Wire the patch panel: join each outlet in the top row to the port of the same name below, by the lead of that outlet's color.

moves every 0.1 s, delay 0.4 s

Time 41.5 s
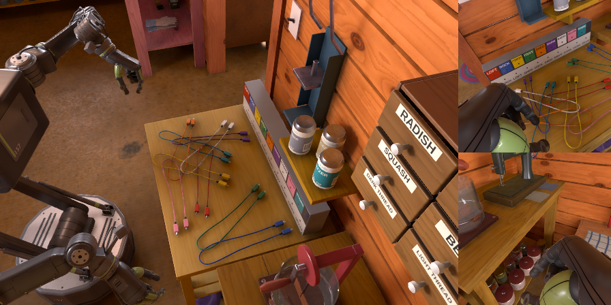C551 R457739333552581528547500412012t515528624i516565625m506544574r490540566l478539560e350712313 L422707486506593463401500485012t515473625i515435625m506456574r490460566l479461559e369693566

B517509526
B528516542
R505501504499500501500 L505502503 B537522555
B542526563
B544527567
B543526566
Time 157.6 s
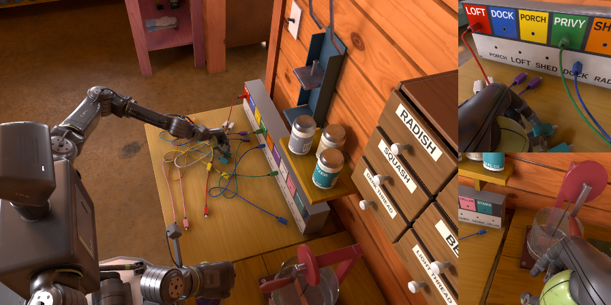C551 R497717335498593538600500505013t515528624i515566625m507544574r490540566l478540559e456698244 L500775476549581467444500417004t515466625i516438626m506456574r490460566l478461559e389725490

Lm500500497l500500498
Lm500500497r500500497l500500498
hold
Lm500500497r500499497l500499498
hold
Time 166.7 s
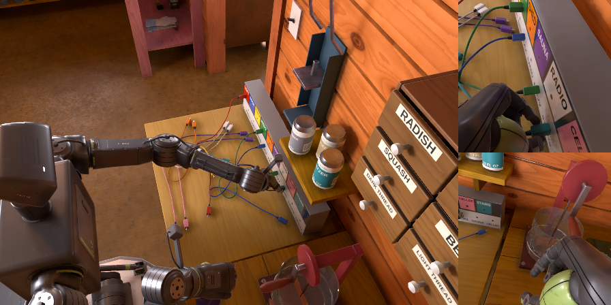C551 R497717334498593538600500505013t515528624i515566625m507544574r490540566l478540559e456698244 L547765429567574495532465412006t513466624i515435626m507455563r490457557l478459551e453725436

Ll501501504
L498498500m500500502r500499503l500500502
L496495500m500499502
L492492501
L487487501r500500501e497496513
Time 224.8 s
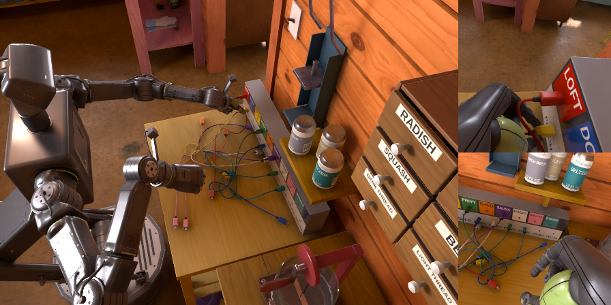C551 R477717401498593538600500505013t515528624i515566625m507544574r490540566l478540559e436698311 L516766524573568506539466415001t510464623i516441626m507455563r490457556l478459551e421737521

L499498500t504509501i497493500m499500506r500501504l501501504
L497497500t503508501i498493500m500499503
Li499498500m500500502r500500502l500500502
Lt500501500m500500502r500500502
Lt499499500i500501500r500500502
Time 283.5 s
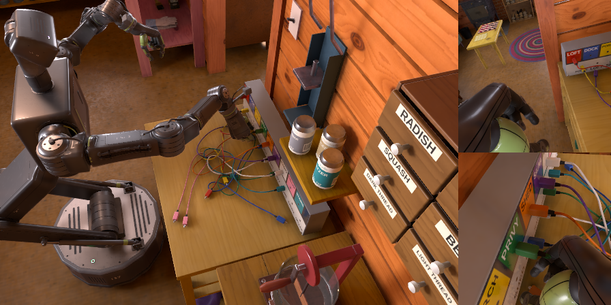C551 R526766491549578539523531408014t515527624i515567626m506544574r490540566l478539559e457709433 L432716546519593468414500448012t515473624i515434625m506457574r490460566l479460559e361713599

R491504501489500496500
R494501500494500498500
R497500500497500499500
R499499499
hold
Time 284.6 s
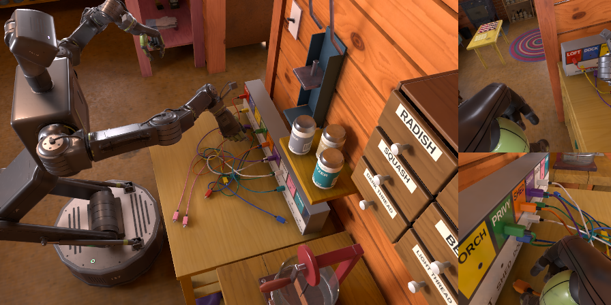C551 R520770491557581514524500403014t515527624i515568625m506544574r490540566l478539559e453711445 L432716546519593468414500448012t515473624i515434625m506457574r490460566l479460559e361713599

R502503501500501500500e495509506
R500500499
hold
hold
hold
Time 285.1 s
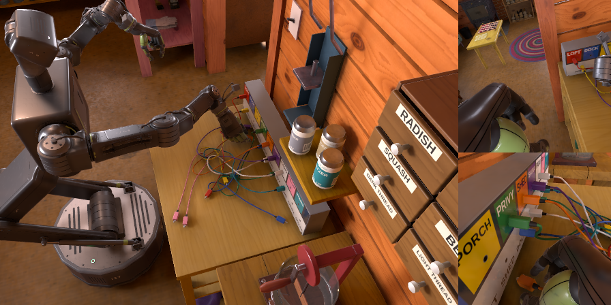C551 R522774493557581513522500402014t515526624i515568625m506544574r490540566l478539559e451718449 L432716546519593468414500448012t515473624i515434625m506457574r490460566l479460559e361713599

Rt500505500i500495500
hold
Ri500494500
Rt500504500i501494500
Rt500504500i501494500
Rt500502500i500498500
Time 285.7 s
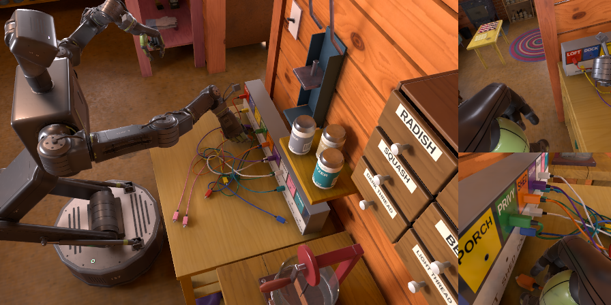C551 R522774493557581512521500402013t515527624i515567626m506544574r490540566l478539559e450719450 L432716546519593468414500448012t515473624i515434625m506457574r490460566l479460559e361713599

Rt500506499i501493498m500500499r500500499
Rt501512497i502487496m500500497r500500497l501500497
Rt501516495i503483494
Rm500500497r500500497
Rm500500497r500500497l501500498
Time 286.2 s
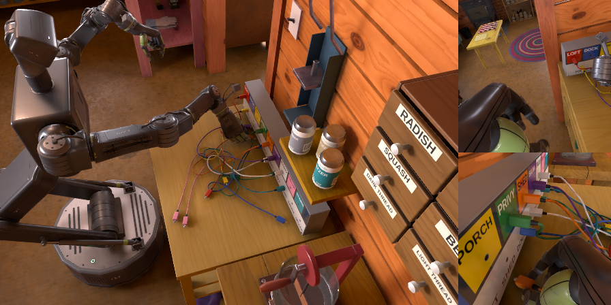C551 R522774493557581512521500402005t515532625i516560626m506544574r490540566l478539559e450719450 L432716546519593468414500448012t515473624i515434625m506457574r490460566l479460559e361713599

Ri502484494m500500497l501500498
Rm500500497r500500497l500500498
Rm500500497l500500498
Rt502515495m500500497r500501497l500500498
R499501499
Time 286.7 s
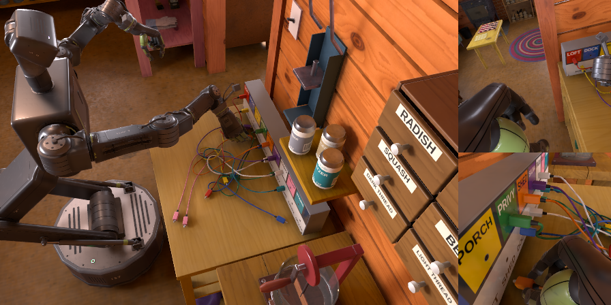C551 R522774493557581512521500402003t515534624i517559626m506544570r490540562l479539556e450719450 L432716546519593468414500448012t515473624i515434625m506457574r490460566l479460559e361713599

R498502499m500500497r500501498l500501498
R498503499e498507498
R499502498e499508498
R499499498m500501499r500501499l500501499
R499494498
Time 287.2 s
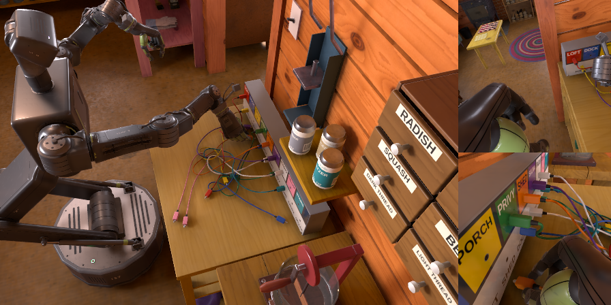C551 R522774493557581512521500402003t515534624i516559626m507544566r490540558l479539553e450719450 L432716546519593468414500448012t515473624i515434625m506457574r490460566l479460559e361713599

R498488498
R496484498r499502499l500501500
R494483498
R493486498
R495492498
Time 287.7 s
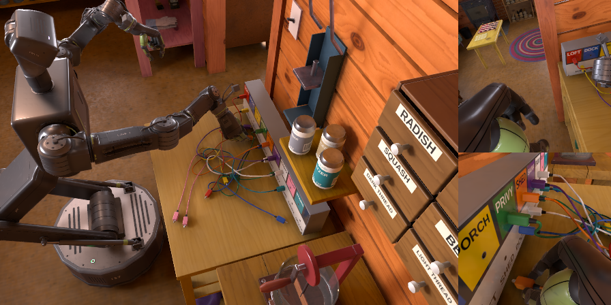C551 R521774493557581512521500402003t515534624i516559626m507545563r490542556l478541551e451720449 L432716546519593468414500448012t515473624i515434625m506457574r490460566l479460559e361713599

hold
hold
hold
R499498498502499499500t503522491i504477490r500500501
R499498498504498497500t504529488i506471486
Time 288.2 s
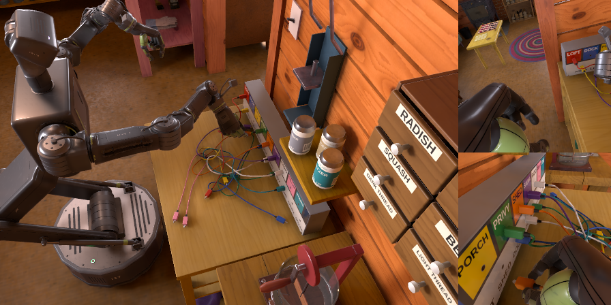C551 R519768492557581512521500402003t515534624i516559626m507545563r490543556l478542551e453716445 L432716546519593468414500448012t515473624i515434625m506457574r490460566l479460559e361713599

R500498497506498496500t504529487i505470485
R500499496508498495500r500500499
R500499495510497494500
R500499494512496493500
R500500493513497492500
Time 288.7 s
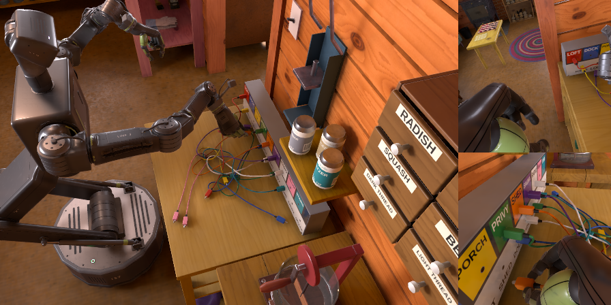C551 R519767492559579516523503403002t514535624i516558626m507545563r490543557l478542551e454716443 L432716546519593468414500448012t515473624i515434625m506457574r490460566l479460559e361713599

R500500493513498493500
R500500494512498494500
R501500494510498495500
R501500495508499496500
R501500497506499497500
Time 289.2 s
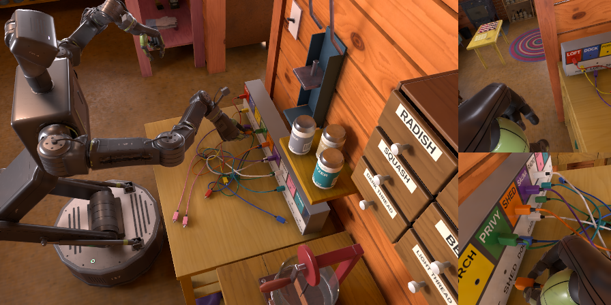C551 R520767490567565535529520406002t514535624i516559626m507545563r490543556l478542551e457717430 L432716546519593468414500448012t515473624i515434625m506457574r490460566l479460559e361713599

R502500497504499498500
R503500497503499499500
R502499498502500499500
R500499499
hold
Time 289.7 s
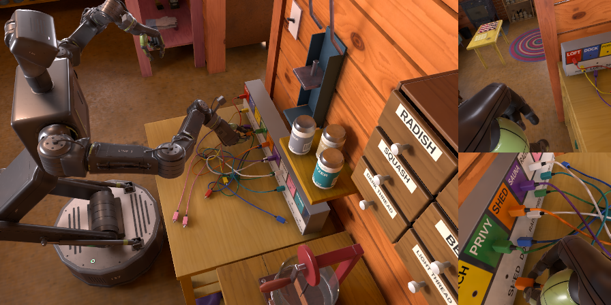C551 R521767489571553546534531411002t514535624i516559626m507545563r490543556l478542551e458720421 L432716546519593468414500448012t515473624i515434625m506457574r490460566l479460559e361713599

hold
R501499499500502501500
R502499499500505502500
R503498500499506501500
R502498500499505501500
R501499499500503501500
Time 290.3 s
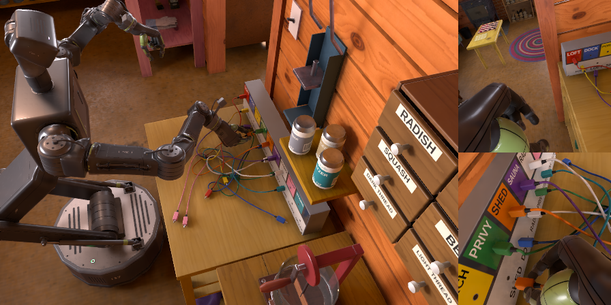C551 R521767489572552547534533412002t514535624i516559626m507545563r490543556l478542551e458720419 L432716546519593468414500448012t515473624i515434625m506457574r490460566l479460559e361713599

hold
hold
hold
R501498500500501500500
R502497501
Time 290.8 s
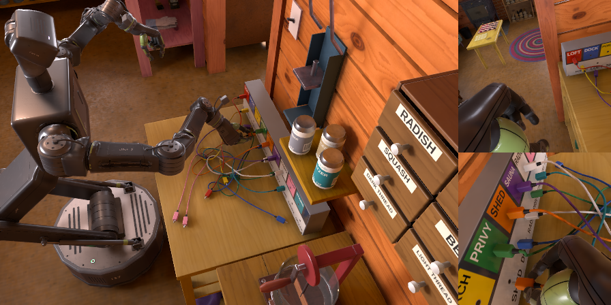C551 R523767489574554541526533409002t514535624i516559626m507545563r490543556l478542551e457720424 L432716546519593468414500448012t515473624i515434625m506457574r490460566l479460559e361713599

R502498501500501500500
R503499499
R503499499
R503498500
R503498501
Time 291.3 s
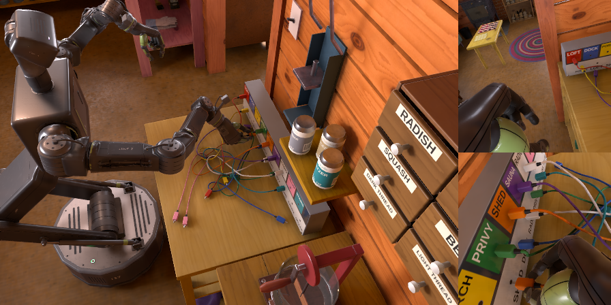C551 R524767489574554540525533409002t513535624i516559626m507545563r490543556l478542551e457720425 L432716546519593468414500448012t515473624i515434625m506457574r490460566l479460559e361713599

R503499501
R503499501
hold
hold
R503499502500501500500t507530486i506467483
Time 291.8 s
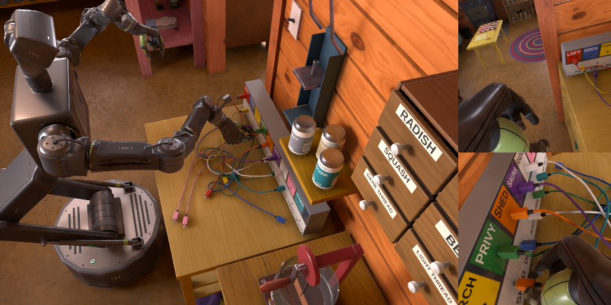C551 R525767489574554539524533409001t512536623i516559626m507545563r490543556l478542551e457720426 L432716546520593468414500448012t515473624i515434625m506457574r490460566l479460559e361713599

R504498504500503501500t507531485i506466482
R505498505500503501500
R506498504
R506499504
R506499504
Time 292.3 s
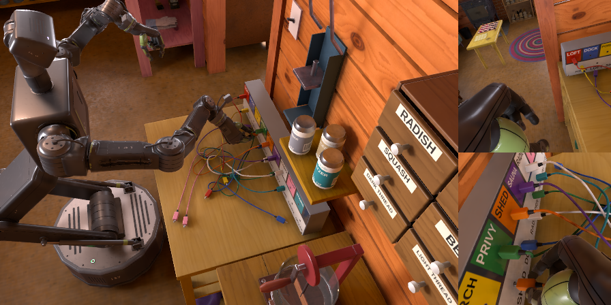C551 R525767489575555538522533408001t510536623i516559626m507545563r490543556l478542551e457720427 L432716546520593468414500448012t515473624i515434625m506457574r490460566l479460559e361714599

hold
R505499504
hold
hold
R505499505501501500500
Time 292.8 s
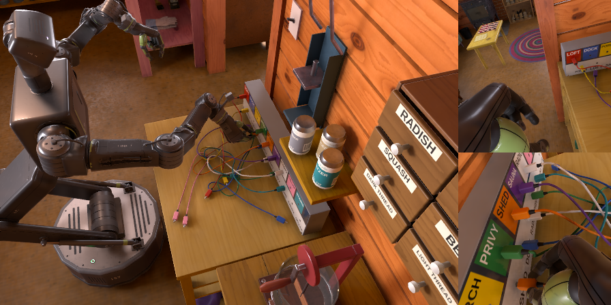C551 R526767490575556535519532407000t509537623i516559626m507545563r490543556l478542551e456720430 L432716546520593468414500448012t515473624i515434625m506457574r490460566l479460559e361714599

R506498507
R507499507501501500500
R508499507
R508499506
hold
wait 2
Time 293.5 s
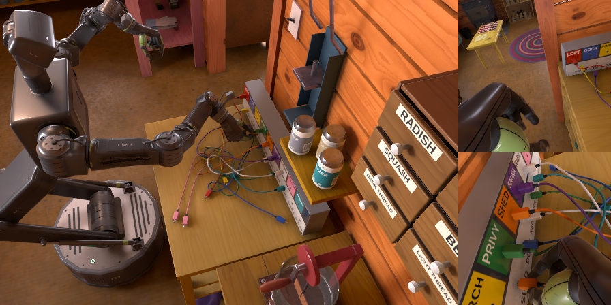C551 R526766490575557533516533407000t508537623i516560626m507545563r490543556l478542551e456720432 L432716546520593468414500448012t515473624i515434625m506457574r490460566l479460559e361714599

R502499502t511529487
R500499500t509521492i504474488m500500502r500499502l501499501
R500499500t508504499i501491496m500499503r500499504l501497503
R500498500t506492501i498504499m500499509r500497507l500499505
R500497500t506490502i498506500m499500507r500498507l500499504
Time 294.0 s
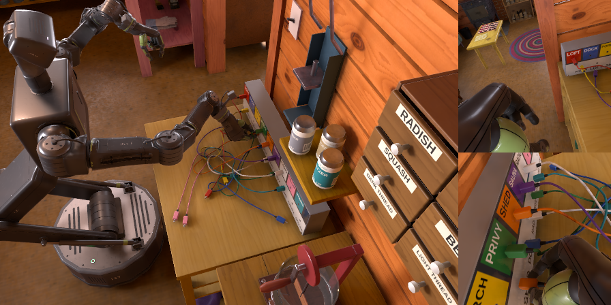C551 R527766491576557533516533407000t508538622i516560626m507545563r490543556l478542551e456720433 L432716546520593468414500448012t515473624i515434625m506457574r490460566l479460559e361714599

R498497499t505491502i499506500m500500503r500499505l500499503
Rt501496501i499504500m500500502l501500503
Ri500501500m500500502r500500502l501500502
Ri500499500l501500502
Rt499501500m500500502
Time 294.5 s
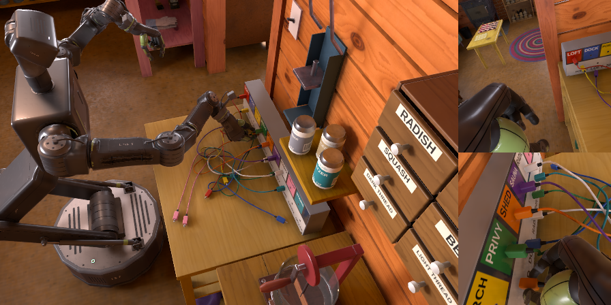C551 R527766491575556534517533407008t514531624i515564625m506544571r490540563l478540556e456720432 L432716546519593468414500448012t515473624i515434625m506457574r490460566l479460559e361714599

R499498499
R496497498
R493495497
R490493495
R487490494
R483488493
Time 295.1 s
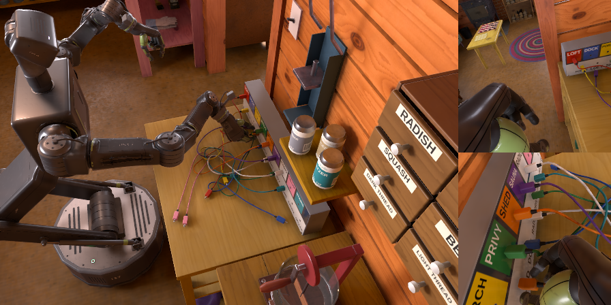C551 R527766490575556534517533407013t515528625i515566626m507544574r490540566l479539559e456719431 L432716546519593468414500448012t515473624i515434625m506457574r490460566l479460559e361713599

R480487492
R482488492e502490489
R488491494e502487495
R494495497
R497499498499500500500
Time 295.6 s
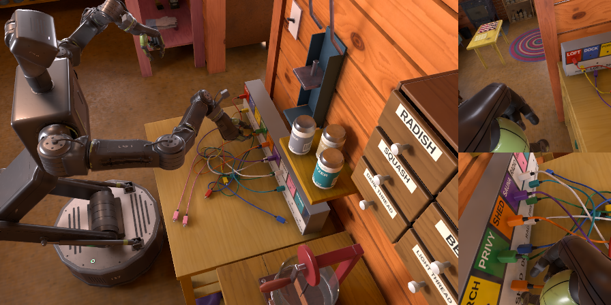C551 R521762488575556534517533407012t515528625i515566626m507544574r490540566l479539559e457717426 L432716546519593468414500448012t515473624i515434625m506457574r490460566l479460559e361713599

hold
hold
R497497499500498501500t500505500i500495500
R494494498499495502500
R491490497497493503500t500505499i500496499
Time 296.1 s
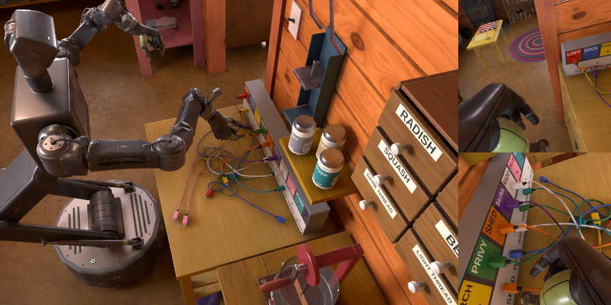C551 R515758486576556534517533407012t515528625i515566626m507544574r490540566l479539559e458713423 L432716546519593468414500448012t515473624i515434625m506457574r490460566l479460559e361714599

R488488497496490504500t501515496i502486496m500500498r500501498l500500499
R485486497495488506500t500501500i500499500m500499500r500501500l500500501
R483485497494486506500l500500501
R482484497493486506500m500500501r500500501
R481485497493486506500
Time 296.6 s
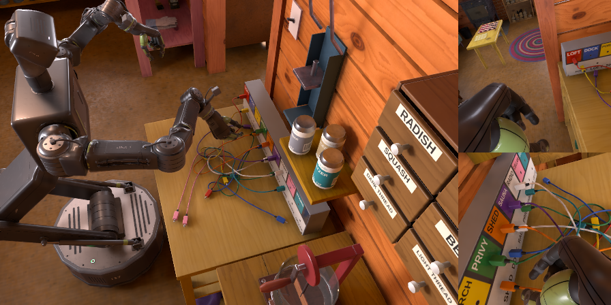C551 R513757486572559537522531408005t515533625i515561625m507544574r490540566l479539559e459711420 L432716546519593468414500448012t515473624i515434625m506457574r490460566l479460559e361714599

R480486498492486506500
R480487499492485505500
R480488500492485505500
R479490500492486505500
R478494502491486504500
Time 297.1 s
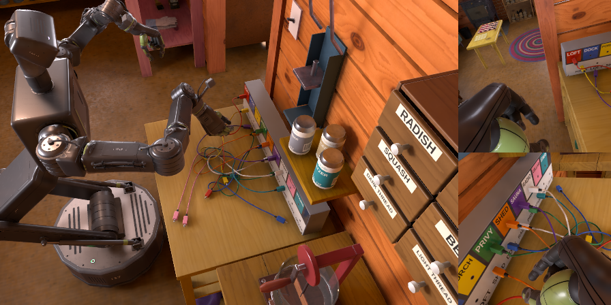C551 R503749485554571546542524413003t515534625i516560625m507544574r490541566l479539560e459704412 L432716546519593468414500448012t515473624i515434625m506457574r490460566l479460559e361714599

R478498504491486503500
R479503504491486503500
R480507504491486503500
R482511503491486503500
R484513503491486502500
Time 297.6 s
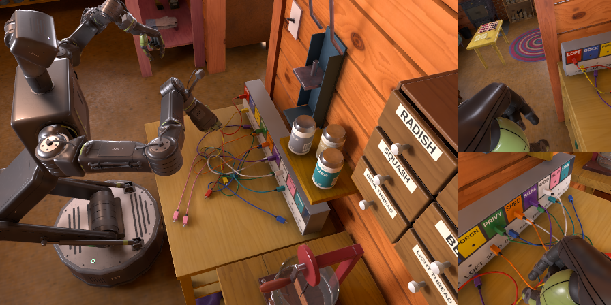C551 R491745486534582546563516424003t515534625i516560625m507544574r490541566l479539560e458698409 L432716546519593468414500448012t515473624i515434625m506457574r490460566l479460559e361714599

R485516502490486502500
R485518501490487501500
R487517501491489500500
R489515501493490500500
R492511501495492500500
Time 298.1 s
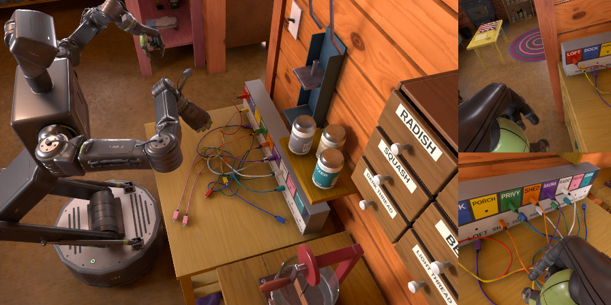C551 R480750488518591537581508442003t515534625i516560625m507544574r490541566l479539560e458697410 L432716546519593468414500448012t515473624i515434625m506457574r490460566l479460559e361714599

R495507500496495500500
R497504499
R499501499499499500500
hold
hold
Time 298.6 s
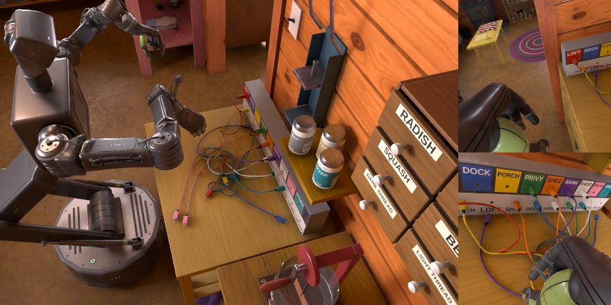C551 R474759489511596526591501459003t515534625i516560625m507544574r490541566l479539560e458699414 L432716546519593468414500448012t515473624i515434625m506457574r490460566l479460559e361714599

R501504501
R502510504
R503515507
R504517508
R503519507
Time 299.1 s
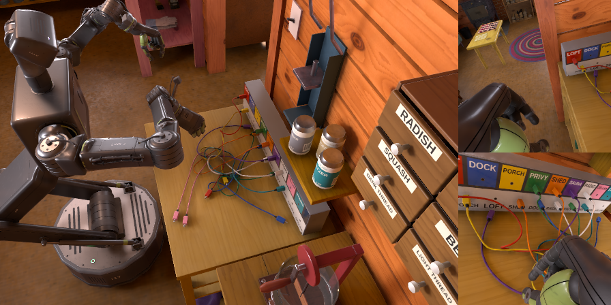C551 R473760489510597523592500461003t515534625i516560625m507544574r490541566l479539560e458699414 L432716546519593468414500448012t515473624i515434625m506457574r490460566l479460559e361714599

R503519505
R501516504
R501512502501500500500
R500508500
R500504500
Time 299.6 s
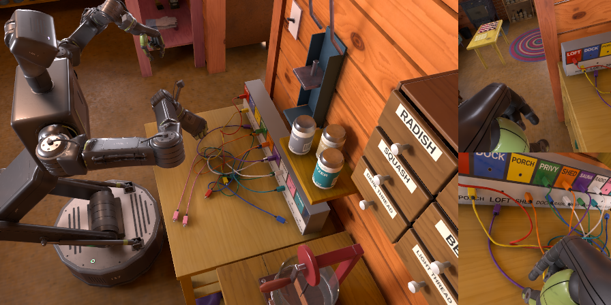C551 R475769493510597523592500461003t515534625i516560625m507544574r490541566l479539560e459704419 L432716546519593468414500448012t515473624i515434625m506457574r490460566l479460559e361714599

R500501500
hold
hold
hold
Rt500506500i500496500
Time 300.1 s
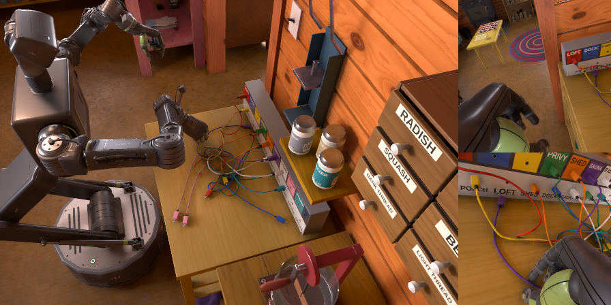C551 R476775494510597524592500461003t515534625i516560625m507544574r490541566l479539560e459708421 L432716546519593468414500448012t515473624i515434625m506457574r490460566l479460559e361714599

hold
Rt500506500i500495500
Rt500505500i500495500
Rt500505500i501495500
Rt500506499i501495499
Rt500506499i501494498
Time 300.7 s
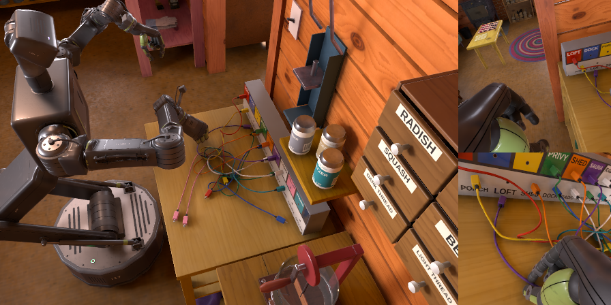C551 R476776494510597524592500461000t515539625i516557625m507544574r490541566l479539560e459708421 L432716546519593468414500448012t515473624i515434625m506457574r490460566l479460559e361714599

Ri501494498
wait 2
R498499498
R495499498500498500500
R491499497500496500500t500504499i500498499
R488498496500495500500t501507497i501493498m500500499r500500499l500500499
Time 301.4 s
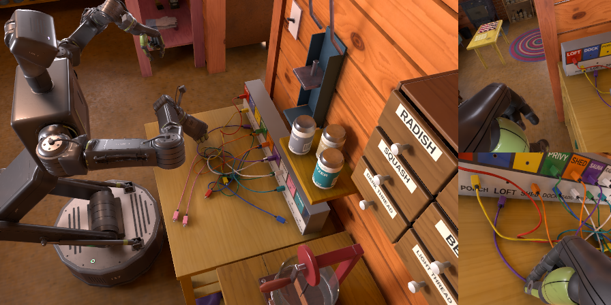C551 R476776494510597524592500461000t515542625i517553626m507544574r490541566l479539560e459708421 L432716546519593468414500448012t515473624i515434625m506457574r490460566l479460559e361714599

R483498494500492500500t502513495i502487495m500500497r500500497l500500497
R477498492500489500500t502518492i503481492l501500497
R473498491500488500500m500500497r500500497l501501497
R472499491500488500500m500500497r500500497l501501498
R472499491500487500500t501507497i497492497m500500497r500500497l500500498
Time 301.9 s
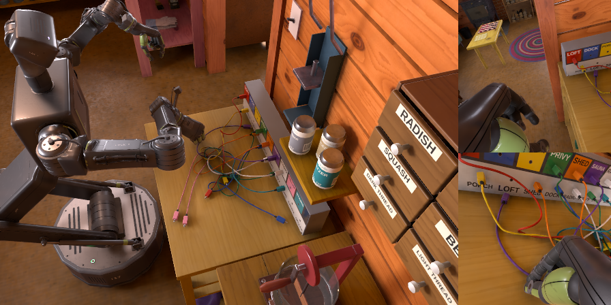C551 R472775493509597524594500467000t515543625i516554626m507544574r490541566l478539559e459707419 L432716546519593468414500448012t515473624i515434625m506457574r490460566l479460559e361714599

R472498491500487500500t502499500i495500500m500500497r500500497l500500498
R472498491500487501500t503497501m500500497r500500497l500500498
R472498491500487501500i499501500r500501498l500501499
R475498492500489500500t505499500r500501500
R482499494500492500500i500502501m500500501l500500501
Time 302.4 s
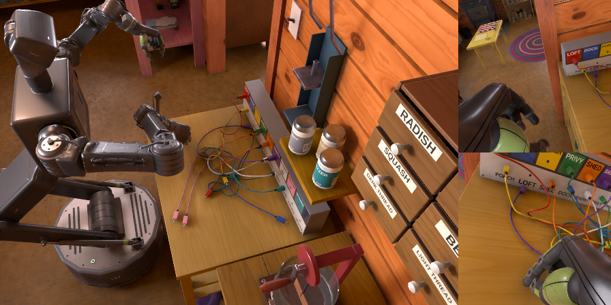C551 R457775489503597526599500490000t511549622i521548624m507544569r490540561l479540555e459706413 L432716546519593468414500448012t515473624i515434625m506457574r490460566l479460559e361714599

R489499496500495500500t505498500i500502501
R493499497500497500500r500500501
R495499498500498500500i501502500
hold
hold
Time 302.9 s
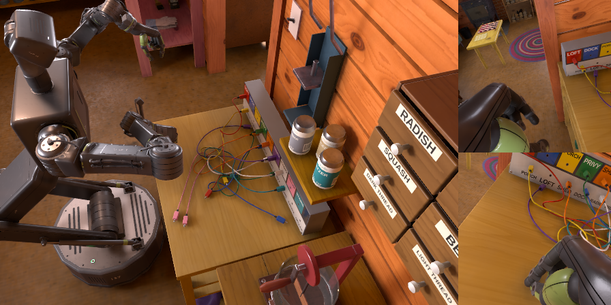C551 R444774486498597525600500510000t509547621i519549625m507544567r490541560l478541554e459706409 L432716546519593468414500448012t515473624i515434625m506457574r490460566l479460559e361714599

Rt504498500i500503501
hold
R502498500500502500500t503497501i501503502m500500501l501500501
R507495502500505500500t503492502i501507503m500500503r500500502l501499502
R516492506500509500500t503486502i500512502m500500505r500499505l501498503
R525490509500514500500t502487502i499511501m500500505r500499505l500498503
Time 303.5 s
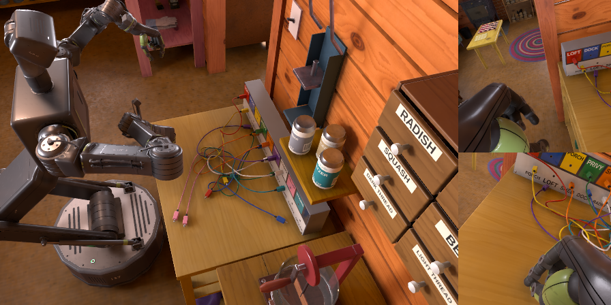C551 R443774485497597525599500512000t509546621i520548624m507544568r490541560l478540554e458706409 L432716546519593468414500448012t515473624i515434625m506457574r490460566l479460559e361714599

R529490511501517500500t501493501i498507500l500500502
R530491511501518500500t501498501i498505499
R531493511500519500500l500501501
R531494512500519499500i498502498l500500501
R531497512500518499500t501501500
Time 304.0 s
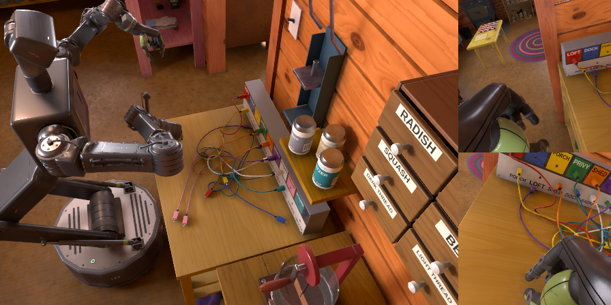C551 R451771489501597526600500495003t513533623i520557627m507544573r490540565l479538558e459704412 L432716546519593468414500448012t515473624i515434625m506457574r490460566l479460559e361714599

R531499512500518500500
R527500510500517500500i499500500
R521500507500513499500t501501501i499499500
R515501505500509499500
R511501504501506500500
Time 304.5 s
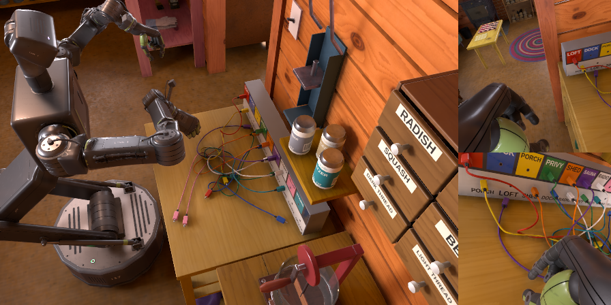C551 R469769496510597524592500461006t514532624i517561626m507544574r490540566l479539559e459705421 L432716546519593468414500448012t515473624i515434625m506457574r490460566l479460559e361714599

R507500502501504500500
R502499500500502499500
hold
hold
hold
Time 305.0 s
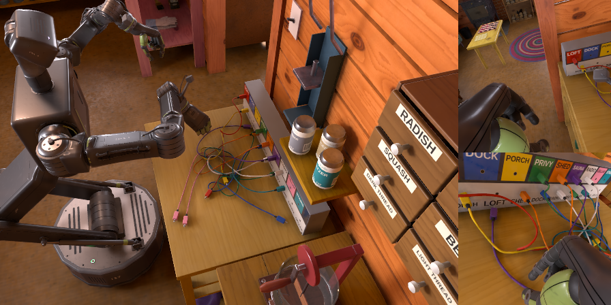C551 R479770499514597522583501444004t515533625i516560626m507544574r490540566l479539559e458707429 L432716546519593468414500448012t515473624i515434625m506457574r490460566l479460559e361714599

R501505500
R502511501
R502513502
R501510501
R500507500
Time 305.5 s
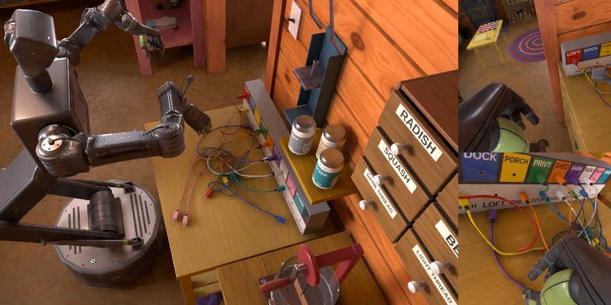C551 R479770500515597521582500443004t515533625i516560626m507544574r490540566l479539559e457707430 L432716546519593468414500448012t515473624i515434625m506457574r490460566l479460559e361714599

R500505500
R500502500
hold
hold
Rt501505500i501494500
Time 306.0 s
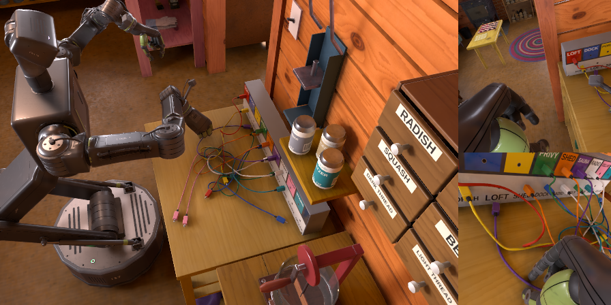C551 R480776501515597521582500443004t515533625i516560626m507544574r490540566l479539559e457710432 L432716546519593468414500448012t515473624i515434625m506457574r490460566l479460559e361714599

hold
R500500499t501506500i501494500
Rt500505500i500494499
Rt500505500i501494499
Rt500506500i501494499
Rt500507499
Ri500497499
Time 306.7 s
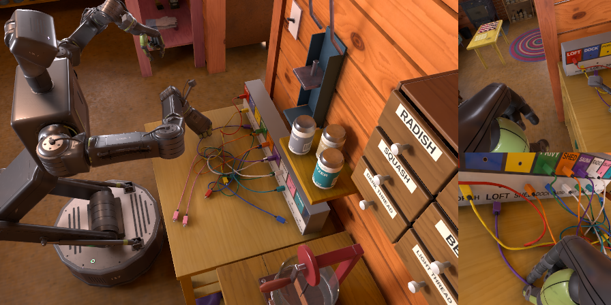C551 R481776501515597521582500443000t515538625i517555626m507544574r490540566l479539559e457710432 L432716546519593468414500448012t515473624i515434625m506457574r490460566l479460559e361714599

Rt500511496i501490497m500500499r500500499l500500499
Rt502519492i503481493m500500497r500500497l500500498
Rt503525489i505476489l501500497
Rt503524489m500500497r500500497
R498500498500499500500m500500497r500500497l501501497
R495500496500498500500m500500497
